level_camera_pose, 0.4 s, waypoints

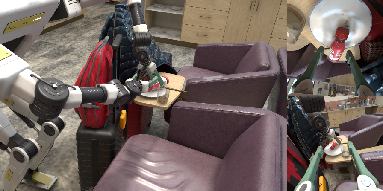R 48 594 1215, 30 18 94, 95 -5 -30, 86. L 126 726 1477, 45 82 35, -61 -1 79, 80. Camera 1361, 3 49 87, 100 -6 0
R512649554530518594595495470086 L531682619545582535439499579080

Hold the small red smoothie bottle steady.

R512648554 L534690623545581538441495580080
